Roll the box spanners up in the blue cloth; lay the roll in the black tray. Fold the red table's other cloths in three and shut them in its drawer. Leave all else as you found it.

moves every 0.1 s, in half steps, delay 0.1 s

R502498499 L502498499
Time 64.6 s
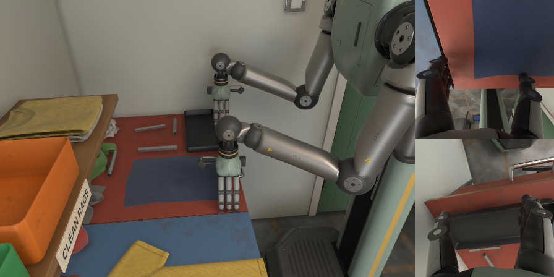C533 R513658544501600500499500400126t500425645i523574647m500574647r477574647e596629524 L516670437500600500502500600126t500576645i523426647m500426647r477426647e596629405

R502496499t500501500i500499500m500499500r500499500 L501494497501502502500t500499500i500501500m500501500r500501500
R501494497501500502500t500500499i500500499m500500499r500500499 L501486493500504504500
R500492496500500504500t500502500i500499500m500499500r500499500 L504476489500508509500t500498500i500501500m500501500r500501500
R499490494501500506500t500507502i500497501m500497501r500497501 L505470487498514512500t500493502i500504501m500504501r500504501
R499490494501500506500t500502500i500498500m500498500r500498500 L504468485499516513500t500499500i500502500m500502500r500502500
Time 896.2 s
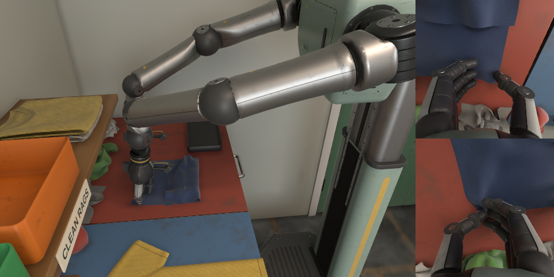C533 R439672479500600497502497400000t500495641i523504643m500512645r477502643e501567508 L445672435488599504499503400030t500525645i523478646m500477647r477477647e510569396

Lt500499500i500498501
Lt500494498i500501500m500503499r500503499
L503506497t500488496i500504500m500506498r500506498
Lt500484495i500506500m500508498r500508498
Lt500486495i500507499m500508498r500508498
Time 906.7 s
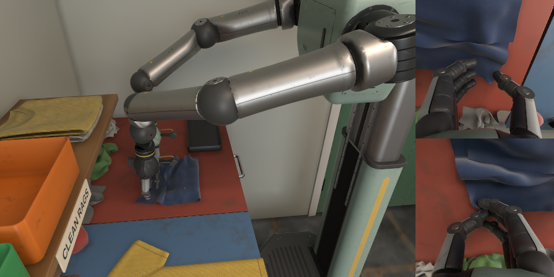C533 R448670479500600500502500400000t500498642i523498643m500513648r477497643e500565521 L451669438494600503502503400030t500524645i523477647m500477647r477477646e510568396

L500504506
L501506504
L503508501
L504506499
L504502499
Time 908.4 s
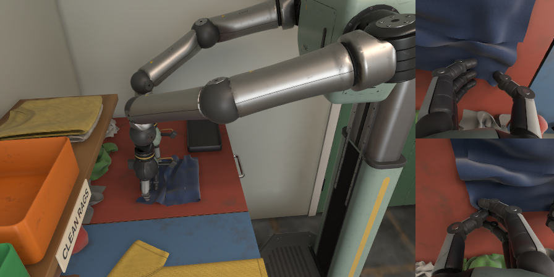C533 R448670479500600500502500400000t500498642i523498643m500513648r477497643e500565521 L450672439494600503504503400029t500524645i523477646m500477646r477477646e510570399

L504506499t500484494i500508498m500509498r500508498
Lt500485495i500508499m500508498r500508498
Li500506500m500506499
Lt500496500
L503504497t500501502i500502501m500501501r500501501
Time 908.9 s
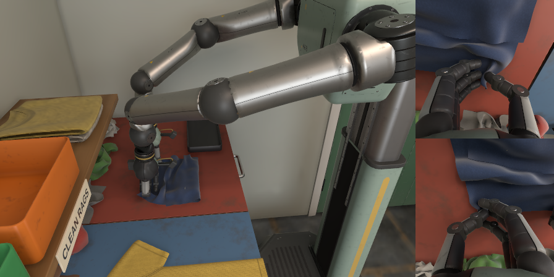C533 R448670479500600500502500400000t500498642i523498643m500513648r477497643e500565521 L450673439494600503504504400002t500507640i523486644m500487644r477486644e510570399

L503506497t500504503
Lt500505503i500500502m500499501r500499501
Lt500505503m500499501
Li500499502r500499501
Lt500503502m500499501
Lt500505501i500497502m500497501r500498501
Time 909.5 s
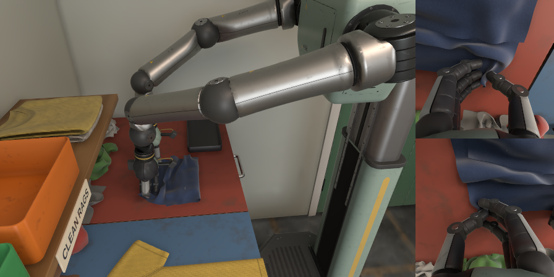C533 R448670479500600500502500400000t500498642i523498643m500513648r477497643e500565521 L450673439494600504504504400006t500512643i523487644m500488645r477486646e510570400

Lt500507502i500496502m500496501r500498501
Lm500495501r500497501
L505506496t500507502i500495502m500495501r500498500
Lt500508502m500495501
Lt500506502i500497503m500498501r500501500
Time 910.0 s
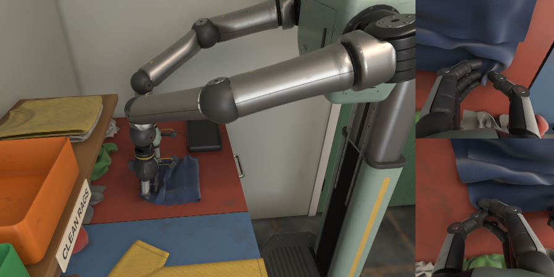C533 R448670479500600500502500400000t500498642i523498643m500513648r477497643e500565521 L450673439494600503504503400012t500514644i523486645m500485646r477483647e510570399

L504506499t500503502i500496503r500501500
Lt500497500i500499501m500502500r500503499
Lt500492497i500501499m500505498r500505498
L504506499t500486494i500504498m500508497r500508497
Lt500486494i500506499m500508498r500508498
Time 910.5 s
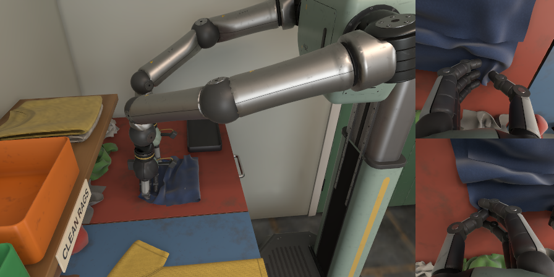C533 R448670479500600500502500400000t500498642i523498643m500513648r477497643e500565521 L450673439494600503504503400012t500515644i523486645m500485646r477485646e510570400

Lm500506498
L505504496t500493497i500505500
Lm500506498r500503499
Lt500493497
L505506496t500493498i500503500
Lt500494498
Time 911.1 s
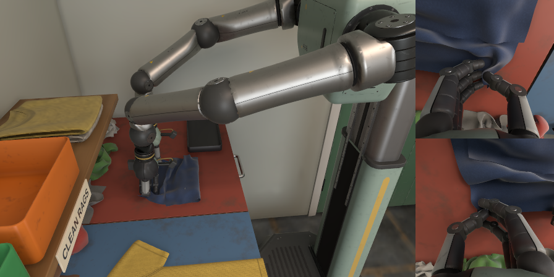C533 R448669479500600500502500400000t500498642i523498643m500513648r477497643e500565521 L450673439494600503504504400000t500505640i523491644m500488645r477494644e510570400

Lt500493497i500504500m500507498r500502500
Lt500493497m500508498
hold
Lt500492497
Li500504499r500503499
Lt500492496m500509497
Lt500492496
Lt500492496i500503499
Li500502500
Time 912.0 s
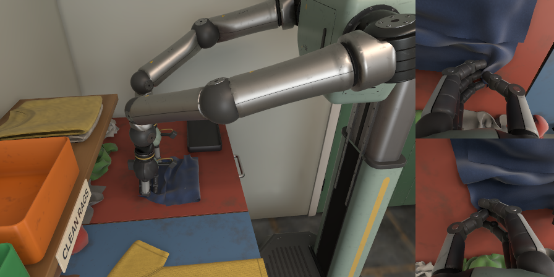C533 R448670479500600500502500400000t500498642i523498643m500513648r477497643e500565521 L450673439493600503504504400000t500504641i523494643m500488646r477495644e510570399

hold
hold
R504492499 L507500496t500491496r500503499
R508486499 L509494495498500501500m500510497
R511480501 L511486496496500501500
R513476500 L514478498494498502500i500501500m500511497
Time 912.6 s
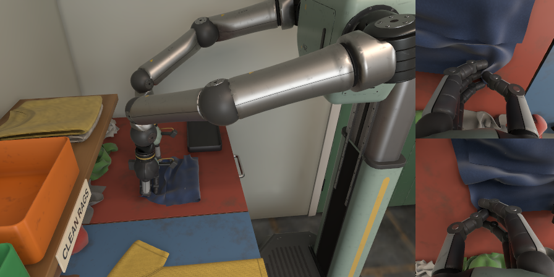C533 R449668479500600500502500400000t500498642i523498643m500513648r477497643e500564522 L451672439493600503504503400000t500504642i523496643m500487646r477496644e510570398

R515474499 L516474499
R517474501 L518474498497500503500
R517474501 L518474496t500491495m500512496
R516474499 L516472497i500501500r500502500
R517474501 L518472496
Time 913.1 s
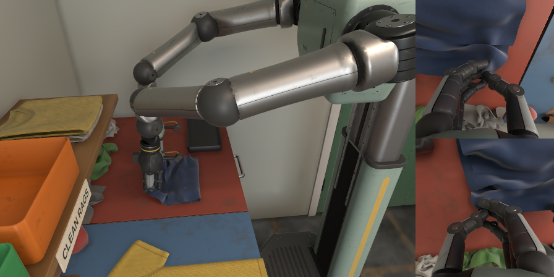C533 R452661479500600500502500400000t500498642i523498643m500513648r477497643e499561527 L454666438491600500504500400000t500504642i523497643m500487647r477497643e510567392

R520474502 L518474498
R520476502 L518474498r500502499
R520476502 L520474498t500490495
R521476499 L520476498r500502499e495478491
R523478499e499480511 L520476498499500498500e494470496
